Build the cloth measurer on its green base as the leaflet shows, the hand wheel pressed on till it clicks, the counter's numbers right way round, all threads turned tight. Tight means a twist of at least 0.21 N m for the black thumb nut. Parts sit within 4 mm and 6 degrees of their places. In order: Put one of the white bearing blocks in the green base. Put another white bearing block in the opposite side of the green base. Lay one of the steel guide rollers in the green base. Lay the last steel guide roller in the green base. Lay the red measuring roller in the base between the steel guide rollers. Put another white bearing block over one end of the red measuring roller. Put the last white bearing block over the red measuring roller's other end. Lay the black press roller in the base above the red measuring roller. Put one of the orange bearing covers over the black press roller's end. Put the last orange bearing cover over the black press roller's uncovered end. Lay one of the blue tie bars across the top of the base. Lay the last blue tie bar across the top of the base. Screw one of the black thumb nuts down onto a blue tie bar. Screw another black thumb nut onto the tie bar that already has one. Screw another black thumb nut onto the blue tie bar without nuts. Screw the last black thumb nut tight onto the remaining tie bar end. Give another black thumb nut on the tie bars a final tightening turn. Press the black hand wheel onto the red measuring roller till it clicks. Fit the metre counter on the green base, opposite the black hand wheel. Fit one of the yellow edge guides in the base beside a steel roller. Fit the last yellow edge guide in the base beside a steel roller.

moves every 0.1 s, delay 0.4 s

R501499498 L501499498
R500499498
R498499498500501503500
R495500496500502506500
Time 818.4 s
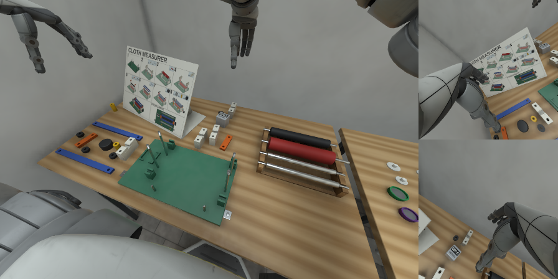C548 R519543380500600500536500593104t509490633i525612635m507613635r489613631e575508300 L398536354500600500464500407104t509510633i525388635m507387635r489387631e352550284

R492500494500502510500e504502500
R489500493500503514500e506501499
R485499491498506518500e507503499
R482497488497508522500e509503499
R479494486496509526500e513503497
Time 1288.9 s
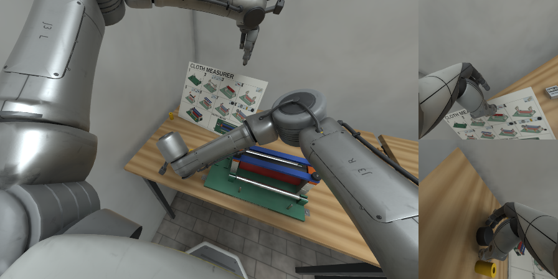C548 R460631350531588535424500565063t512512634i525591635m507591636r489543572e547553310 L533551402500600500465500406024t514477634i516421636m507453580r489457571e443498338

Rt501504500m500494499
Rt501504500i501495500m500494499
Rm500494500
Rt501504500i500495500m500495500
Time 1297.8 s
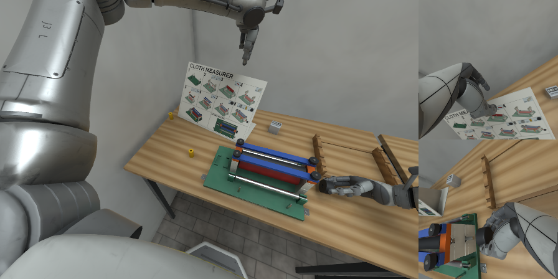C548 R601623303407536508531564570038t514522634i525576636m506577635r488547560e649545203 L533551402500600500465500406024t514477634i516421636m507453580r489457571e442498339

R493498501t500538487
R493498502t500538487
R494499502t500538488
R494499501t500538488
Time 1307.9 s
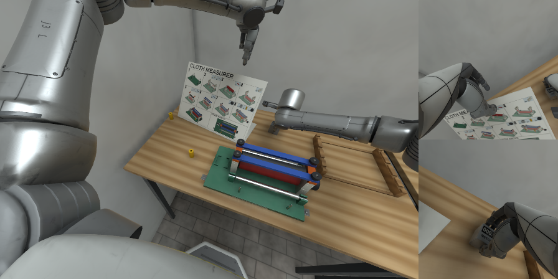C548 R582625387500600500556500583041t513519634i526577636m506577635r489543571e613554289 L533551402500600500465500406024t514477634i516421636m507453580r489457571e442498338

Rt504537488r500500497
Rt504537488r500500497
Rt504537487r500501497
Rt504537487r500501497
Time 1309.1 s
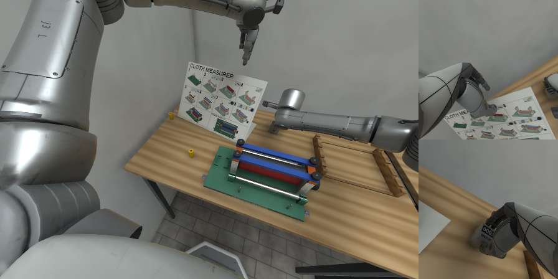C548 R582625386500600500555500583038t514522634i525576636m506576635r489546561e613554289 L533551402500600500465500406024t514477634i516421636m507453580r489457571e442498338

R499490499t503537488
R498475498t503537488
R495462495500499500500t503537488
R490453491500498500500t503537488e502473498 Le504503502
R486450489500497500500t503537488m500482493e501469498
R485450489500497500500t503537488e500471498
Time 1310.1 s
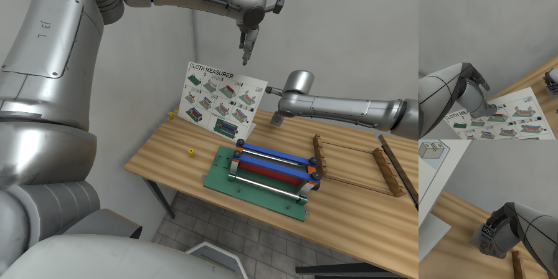C548 R578602383500600500553500585038t514523634i525576636m507576635r489547560e616539286 L533550402500600500465500406024t514477634i516421636m507453580r489457571e442497338

R461482472499497500500t503537488
R459491471499496500500t503537488
R458496470t503537488
R457499469500497500500t503537488e487495509
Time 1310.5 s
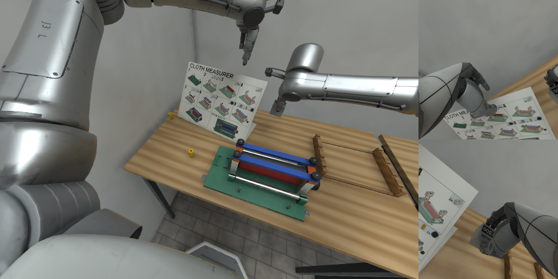C548 R568586376500600501549499587038t514523634i525576635m507576635r489547560e615529285 L533551402500600500465500406024t514477634i516421636m507453580r489457571e442498338

R457500469500497500500t503537488e484495511
R457499469499497500500t503537488e483496512
R457499469499497500500t503537488e480496513
R457499470499497500500t503537488e478497514
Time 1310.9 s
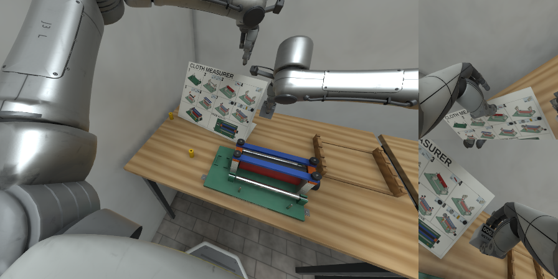C548 R550582363500600501545499589038t514522634i525576635m507576635r489547560e611526288 L533551402500600500465500406024t514477634i516421636m507453580r489457571e442498338

R457500470499497500500t503537488e477496514
R458502469500497500500t503537488
R462510472500497500500t503537488
R468522476499497501500t503537488i499481495
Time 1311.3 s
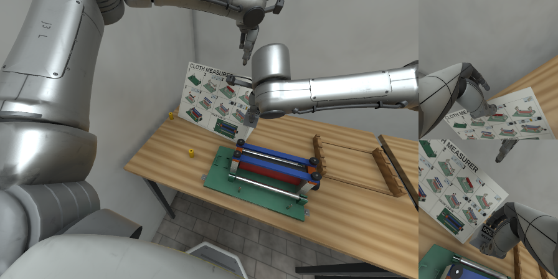C548 R532582351501600501541499591038t514522634i525576635m507576635r489547560e602524293 L533551402500600500465500406024t514477634i516421636m507453580r489457571e442498338

R479535483499497501500t503537488
R491544492t503537488
R498547497t503537488e497532506
R500547498t503537488e497529505
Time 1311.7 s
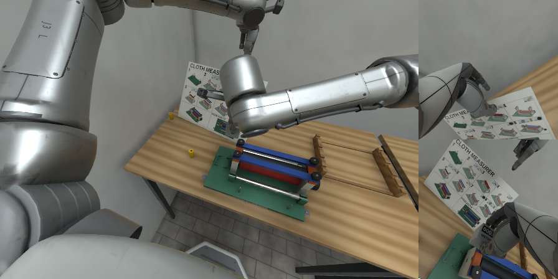C548 R514586339501600501537499593038t514522634i525576635m507576635r489547560e591526300 L533551402500600500465500406024t514477634i516421636m507453580r489457571e442498338

R500539498t503537488e498527503 Le503501502
R500528498t503537488
R501518498t503537488
Rt503537488
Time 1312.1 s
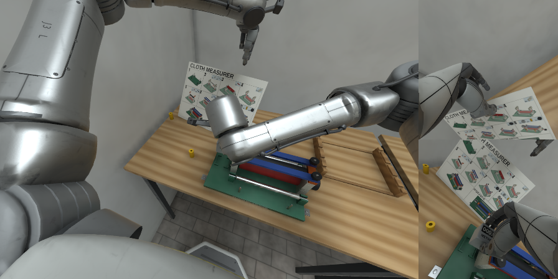C548 R510605336500600500535500594038t514522634i527576636m508577635r489547560e588538303 L533551402500600500465500406024t514477634i516421636m507453580r489457571e442497338

Rt503537488
Rt503537488
Rt503537488
Rt503537488
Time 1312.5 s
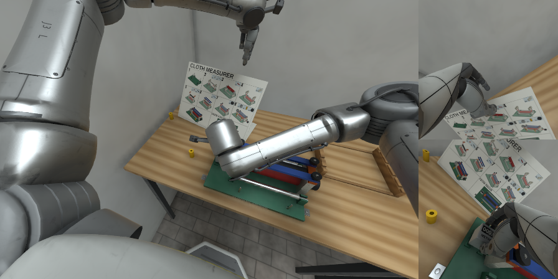C548 R510617335500600500535500594038t514522634i527576636m508577635r489547560e588545304 L533551402500600500465500406024t514477634i516421636m507453580r489457571e442498338

Rt504537488
Rt504537488
Rt504537488
Rt504537488
Rt504537488
Rt504537488
R501499499t504537488
R501501500500501499500t504537488
R501503500501502499500t504537488
R501504499t504537488
R501505498500501500500t504537488
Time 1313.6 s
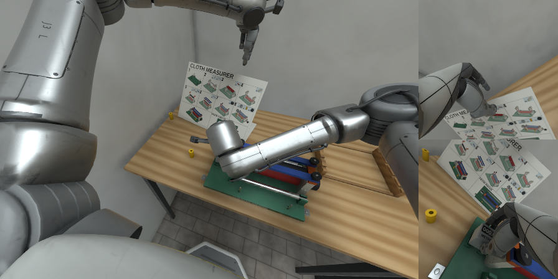C548 R510617335500600500535500594038t514522634i527576636m508577635r489547560e588545304 L533551402500600500465500406024t514477634i516421636m507453580r489457571e442498338

R501505498t504537488
R501505499t505537488
R501505499t505537488
R501505498t505537488
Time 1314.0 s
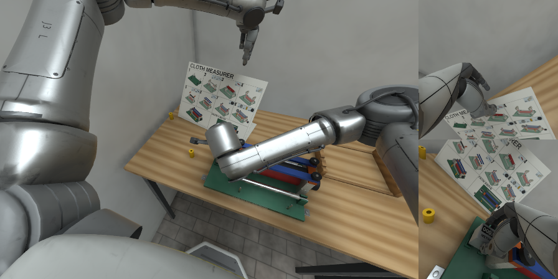C548 R511619336501600501537499593038t514522634i527576636m508577635r489547560e587547304 L533551402500600500465500406024t514477634i516421636m507453580r489457571e442498338

R501504498t505537488
R501502499t505537488
R501501499t505537488
Rt505537488
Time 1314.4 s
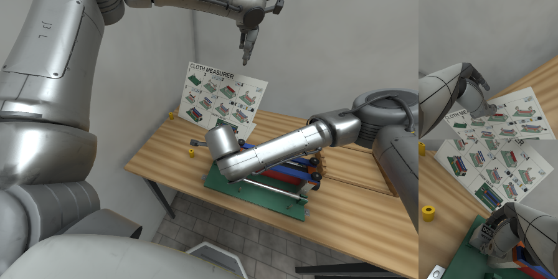C548 R511621336501600501537499593038t514522634i527576636m508577635r489547560e586549304 L533551402500600500465500406024t514477634i516421636m507453580r489457571e442498338

Rt505537488
R501499499500500500500t505537488
Rt505537488
Rt505537488i497481494
Rt505537488
Rt505537488
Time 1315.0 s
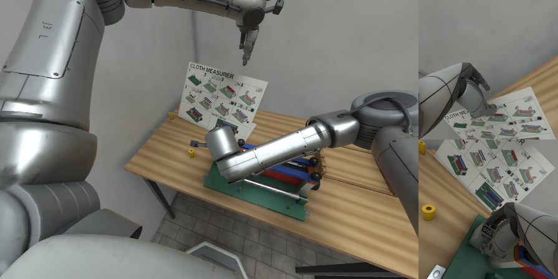C548 R511622336502600500537499593038t514522634i527576636m508577635r489547560e586549304 L533551402500600500465500406024t514477634i516421636m507453580r489457571e442498338

Rt506537488
Rt506537488
Rt506537488
Rt506537488
Rt503521495i498489497m499489496
Rt500502500i500499500m500499500
Rt500499500i500501500m500501500
hold
Rt500500499i500501500m500501500
Ri500501500
Rt499497500i500504500m500504500
Rt499494500i500507500m500507500r500497504
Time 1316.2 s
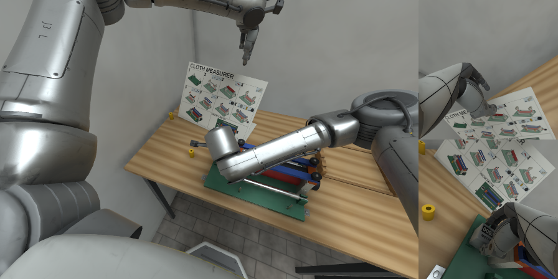C548 R511622336502600500537499593042t514520634i527578636m508578635r489547560e586549304 L533551402500600500465500406024t514477634i516421636m507453580r489457571e442498338

Rt499492500i499509500m499510500r500498504
Rt499494500i499508500r500498510
Rt500497500r500499508
Ri500502500r500499507
R501492499r500500507
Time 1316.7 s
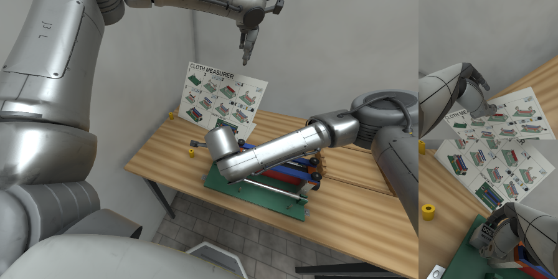C548 R511622336502600500537499593055t513514634i526585636m507586636r489544563e586549304 L533551402500600500465500406024t514477634i516421636m507453580r489457571e442498338

R501477499t500501500
R501462499
R501452498r500501501e505467496
R501447498r500500499
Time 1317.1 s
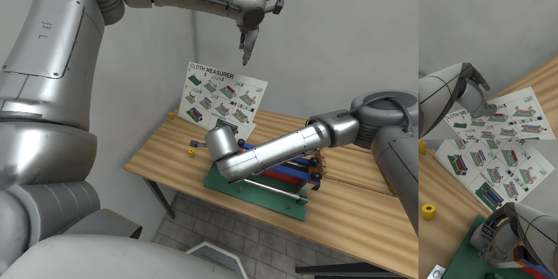C548 R511621336502600500537499593062t512511634i526590636m507589636r489543573e586548304 L533551402500600500465500406024t514477634i516421636m507453580r489457571e442498338

R500447498r500500497
R500453499r500500496
R500465499r500500496
R500478499r500500498
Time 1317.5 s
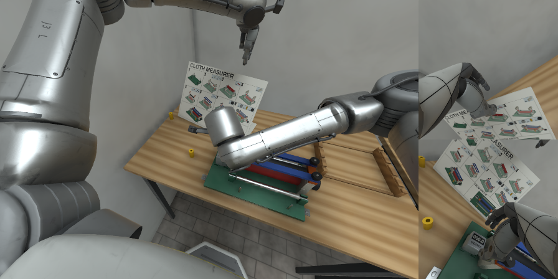C548 R511601336501600501537499593061t512512634i526590636m507589636r489544576e588535303 L533550402500600500465500406024t514477634i516421636m507453580r489457571e442498338

R500490499
hold
hold
hold
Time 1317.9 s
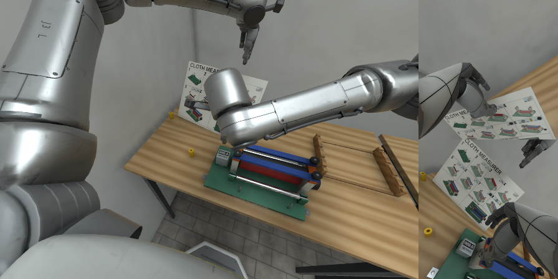C548 R511585336501600501537499593061t512512634i526590636m507589636r489544572e589525301 L533550402500600500465500406024t514477634i516421636m507453580r489457571e442498338

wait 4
B498498500
B491491500
B481481500
B471471500
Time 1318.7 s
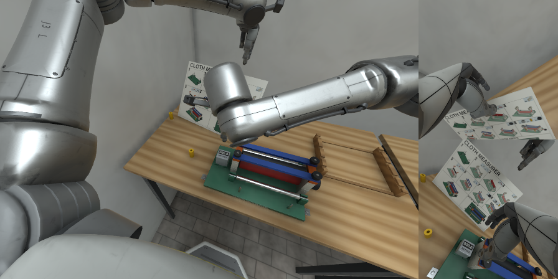C548 R511585336501600500537499593061t512512634i526590636m507590636r489544572e589525301 L533550402500600500465500406024t514477634i516421636m507453580r489457571e442498338

B463464500
R502498495 B459460500
B459460499
B462462499
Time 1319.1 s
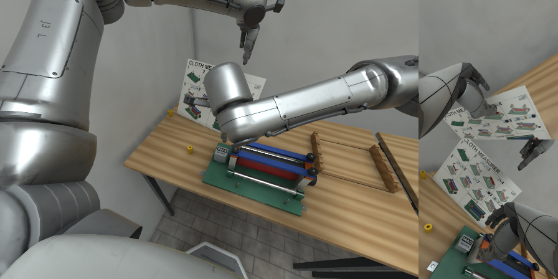C548 R511585335502600500537499593061t512512634i526590636m507590636r489544572e590524298 L533551401500600499465499406024t514477634i516421636m507453580r489457571e443497336

B467468500
B475476500
B485486500
hold
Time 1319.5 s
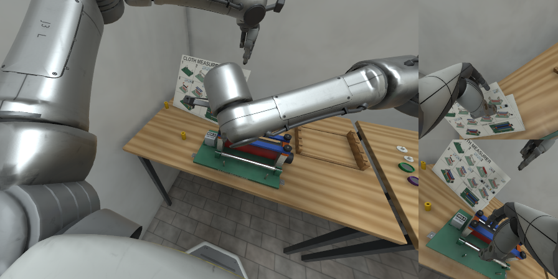C547 R511585336501600501537499593061t512512634i526590636m507590636r489544572e588525302 L533550402500600500465500406024t514477634i516421636m507453580r489457571e442498339

hold
hold
hold
hold
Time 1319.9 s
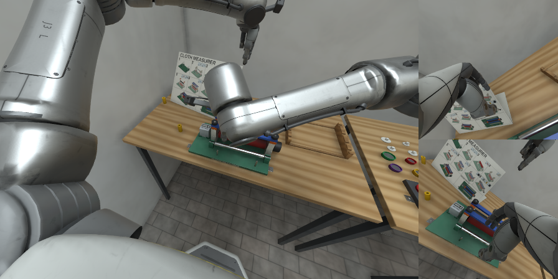C547 R511585337501600501537499593061t512512634i526590636m507589636r489544572e588525302 L533550403500600500465500406024t514477634i516421636m507453580r489457571e442498340

hold
hold
hold
R490505510500495500500t500502501i500499500m500499500 L500500500
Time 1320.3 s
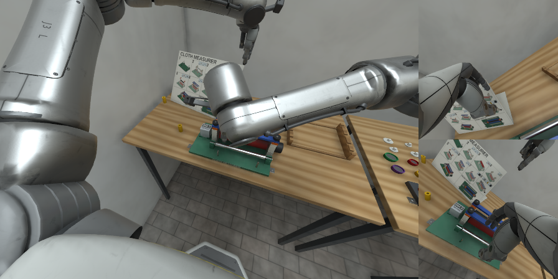C548 R511585336501600500537499593061t512512634i526590636m507590636r489544572e589525300 L533550402500600500465500406024t514477634i516421636m507453580r489457571e442497338

R478509520500491500500t501505501i500496500m500495500
R470512526500488500500t501508500i500492500m500492500
R466514531500485501500t501504500i500494500m500495500
R465516533500484501500t501504500i500495500m500494500e479515509
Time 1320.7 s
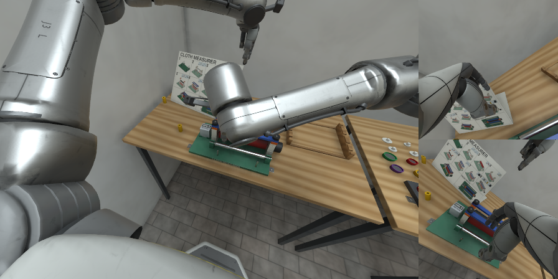C548 R509586338501600501534499594061t512513634i526590636m507589636r489544572e587526301 L533550402500600500465500406024t514477634i516421636m507453580r489457571e442498338

R465516533501484501500t501503500i500496500e475516509
R465515533501485501500t500500499i500499500m500499500e475516508
R465515533501485502500t501509498i499494499m500495498r500500499e474516507
R465515533501484502500t500501500i500499500m500499500r500500499
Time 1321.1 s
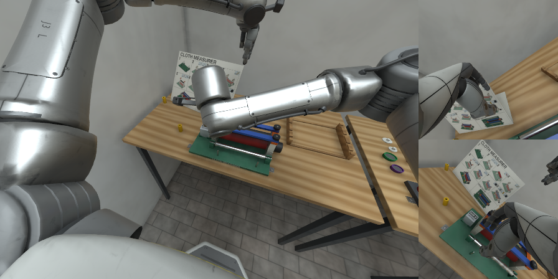C548 R495592351502600499514501599047t513519634i526582636m507582636r489544572e578531306 L533550402500600500465500406024t514477634i516421636m507453580r489457571e443497338

R465515533501484501500t500504500i500497500m500497500
R465515533501485501500t500498501i500501500m500502501r500500501
R465515533502485502500i500501500
R466515532502485502500e459516500
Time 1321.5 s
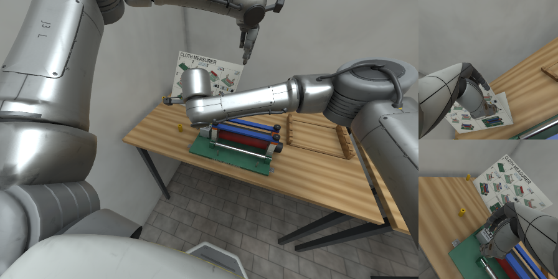C548 R479599366501600499491501600036t514525633i525577635m507577635r489544571e565538309 L533550402500600500465500406024t514477634i516421636m507453580r489457571e443497338

R469515529501486501500e454507497
R479515520502490501500e465507497
R489515510502495501500
R497508503
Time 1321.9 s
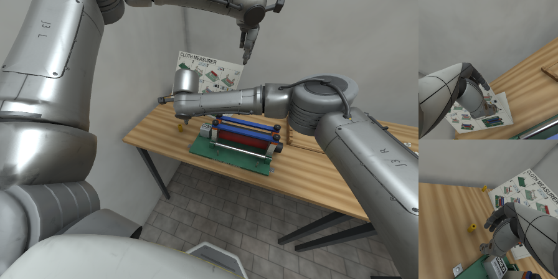C548 R464607381501600498468502595039t514523634i525578635m507579635r489544572e548545310 L533551402500600500465500406024t514477634i516421636m507453580r489457571e443498338

R501502499
hold
hold
R500509499
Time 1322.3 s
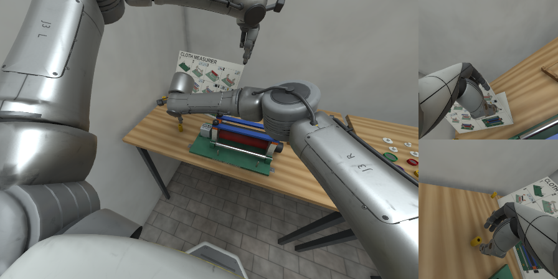C548 R458613387501600499459501591039t514523634i525579635m507579636r489544572e538547309 L533550402500600500465500406024t514477634i516421636m507453580r489457571e443497338

R500520499501500501500
R500523498
R501521498
R500517499
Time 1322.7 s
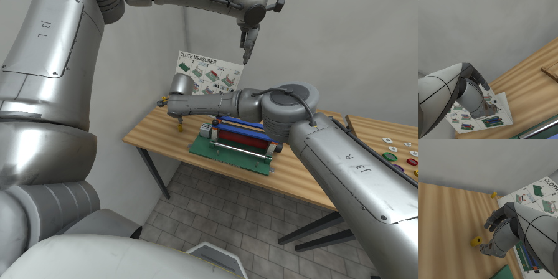C548 R458615387501600500459501591039t514523634i525579635m507579636r489544572e538549309 L533550402500600500465500406024t514477634i516421636m507453580r489457571e443497338

R500514498
R501507498
hold
hold
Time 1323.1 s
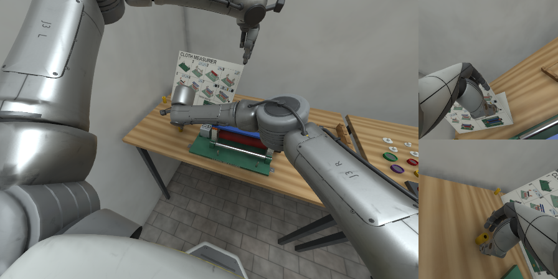C548 R458624387500600500459500591039t514523634i525579635m507579636r489544572e536556308 L533550402500600500465500406024t514477634i516421636m507453580r489457571e443497338

Rt500502500i500498500m500498500
Rt501505500i500495500m500495500
R500499498i500495500m500495500
Rt501504500i500495500m500495500
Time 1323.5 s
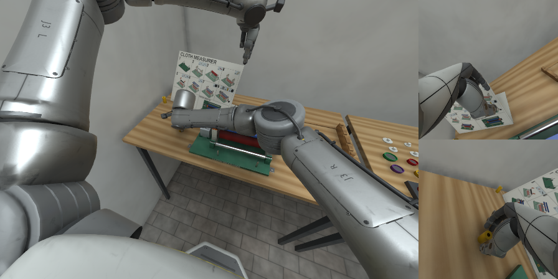C548 R458626387500600500459499591039t514523634i525579635m507579636r489544572e536557308 L533550402500600500465500406024t514477634i516421636m507453580r489457571e443497338

Rt501504500i500495500m500495500
Ri500495500m500495500
Rt501504500i500495500m500494500
Rt501504500i500495500m500494500
Ri500495500m500494500
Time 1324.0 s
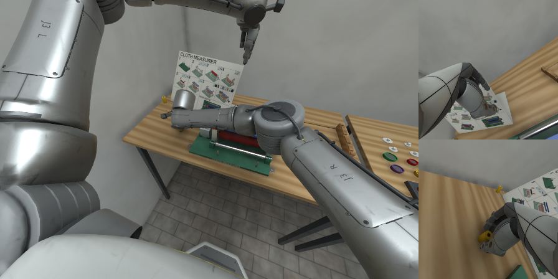C548 R458627387500600500459499591028t515528634i525572635m507573636r489544572e536557308 L533550402500600500465500406024t514477634i516421636m507453580r489457571e443497338

Rt501504500i500495500m500494500
Rt500499500m500500499
Rt501507498i499497499m500497498r500500499
Rt501514496i499495498m500494497r500500497
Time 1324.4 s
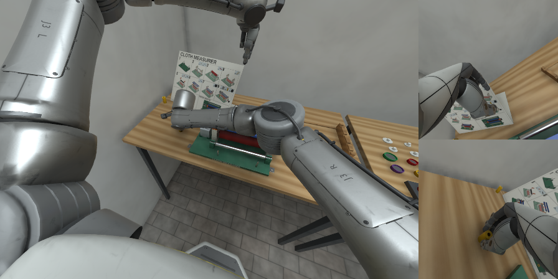C548 R458627387500600500459499591017t516533634i526566636m507566636r489544572e536557308 L533550402500600500465500406024t514477634i516421636m507453580r489457571e443497338

Rt502517495m500493497
Rt501513497m500494498r500500497
Rt501512497r500500497
Rt501512497i499494498r500500497
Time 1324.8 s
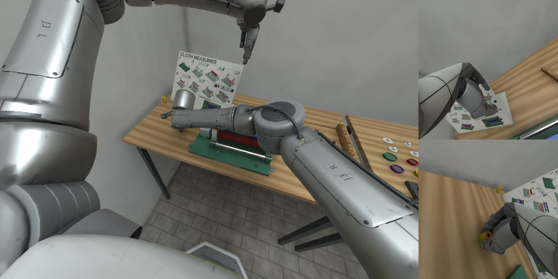C548 R458626387500600500459499591015t516532634i525564636m507564635r489544571e536557308 L533550402500600500465500406024t514477634i516421636m507453580r489457571e443497338

Rt501512496r500500497
Rt501512496m499493497r500501497
Rt501513496r500501497
Rt501513497r500501497
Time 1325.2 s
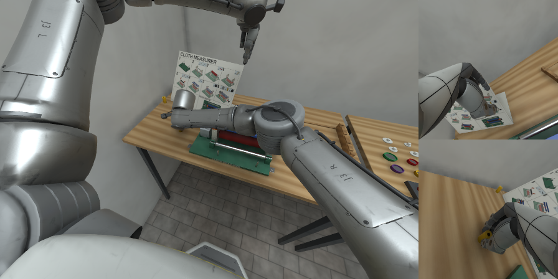C548 R458626387500600500459499591014t516534634i526564636m507564636r489544567e536557308 L533550402500600500465500406024t514477634i516421636m507453580r489457571e443497338

R501498498t501513496r500501497
R502498498t501513496
Rt501513496i499493497r500501499
Rt501513496r500501499
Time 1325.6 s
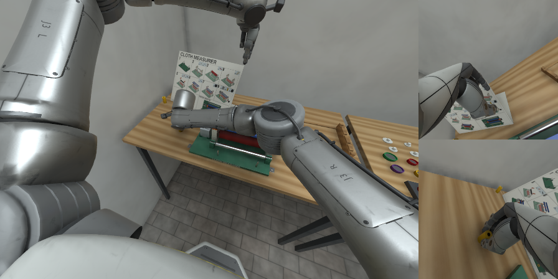C548 R458627387500600500459499591014t516534634i526564636m507564636r489545563e536557308 L533550402500600500465500406024t514477634i516421636m507453580r489457571e443497338

Rt501514496
Rt501514496
R501491497t501514496
R502476497500499500500t501514496e503483502
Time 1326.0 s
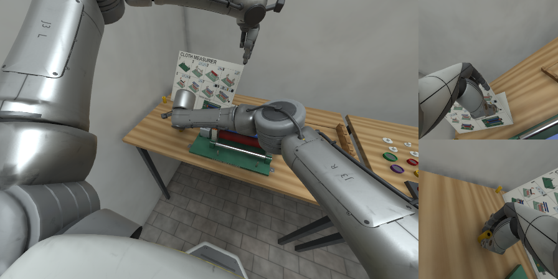C548 R458626387500600501459499591014t516534634i526564635m507564636r489546561e537557308 L533550402500600500465500406024t514477634i516421636m507453580r489457571e443497338

R505463494500495500500t501514496e510469504
R510455490500489500500t501515496i498493498m500493497e522464504 Le502503502
R517455484500485500500t501516495i498492497m500492496e533467503
R523459478499484500500t501516495
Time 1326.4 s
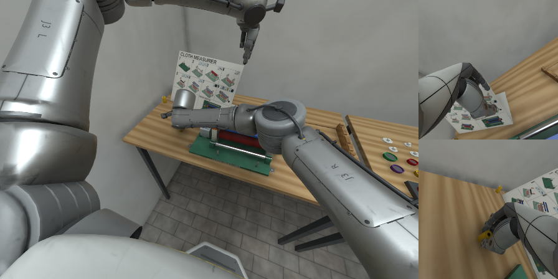C548 R458624387500600500459499591014t516534634i526564635m507564636r489546560e538553308 L533550402500600500465500406024t514477634i516421636m507453580r489457571e443497338

R529469473499483500500t501516495
R534481468499483500500t501516495
R537491465499483500500t501516495
R538497464499484500500t501516495
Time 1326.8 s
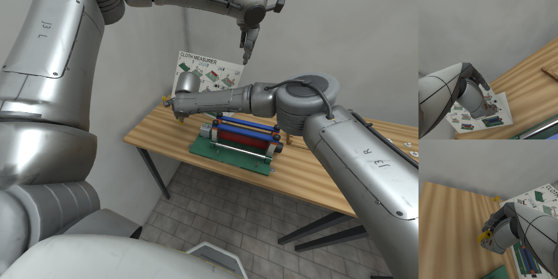C548 R463606382500600501444499583013t516534634i526564635m507564635r489546560e552538310 L533550402500600500465500406024t514477634i516421636m507453580r489457571e443498338

R539499464499485500500t501516495
R539500463498485500500t501516495
R539501463498484499500t501516495
R538502464499484499500t501516495
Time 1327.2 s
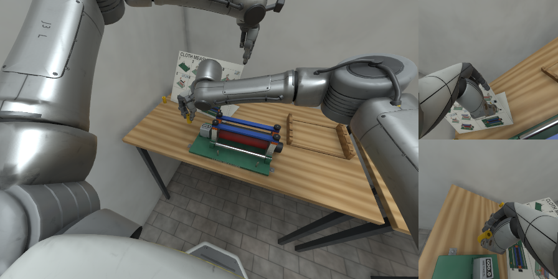C548 R477599369500600501425499567013t516534634i526564635m507564635r489546560e575534307 L533550402500600500465500406024t514477634i516421636m507453580r489457571e442498338

R535508466499484500500t501516495
R530519471499484500500t501516495
R521525480499487500500t501516495
R511525490499492499500t501516495
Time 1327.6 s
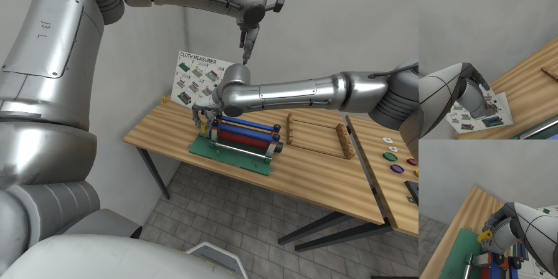C548 R494599354500600501412500548013t516534634i526564635m507564635r489546560e595533299 L533550402500600500465500406024t514477634i516421636m507453580r489457571e442498338

R503518495t501516495
R500508497t501516495m499493497
R500501498499500500500t501516495
Rt501516495
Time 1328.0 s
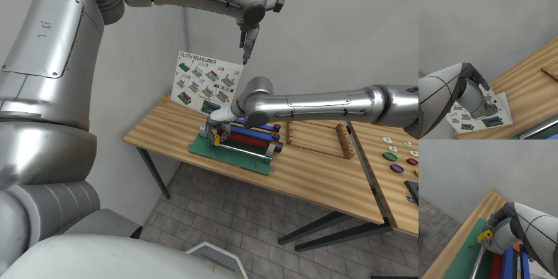C548 R505607344499600501404499529013t516534634i526564635m507564635r489546560e604540295 L533550402500600500465500406024t514477634i516421636m507453580r489457571e442498338

R500499499t501516495
R500501499t501516495
R500503499501500500500t501516495
R500504500502500500500t501516495e500501500
